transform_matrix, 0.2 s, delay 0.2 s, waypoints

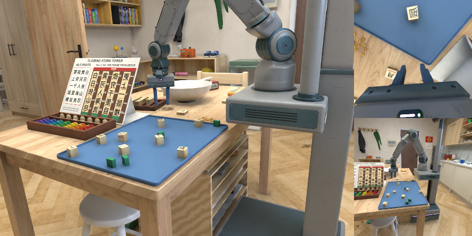R 494 129 76, 7 -9 -99, 81 59 1, 38. Base. Camera -158 1058 334, 51 -81 -28, -85 -52 -5
matrix: -0.587 0.806 0.072 0.494 0.801 0.592 -0.089 0.129 -0.114 0.005 -0.993 0.076; gripper: 0.038
base: 0.000 0.000 0.000

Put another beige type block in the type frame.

matrix: -0.716 0.689 0.110 0.481 0.682 0.724 -0.101 0.253 -0.149 0.003 -0.989 0.075
